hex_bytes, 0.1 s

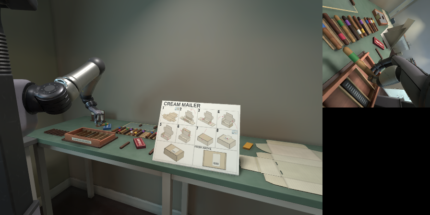R -395 317 1011, -5 99 -13, 93 0 -37, 10, tips 13 28 105, 20 51 105, 6 51 104, -8 35 49. Base. Camera 411, 0 20 98, 100 -1 0

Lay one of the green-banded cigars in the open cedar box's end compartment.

7876F28128007DF800FFF800800800800800800800800800800800800800800800
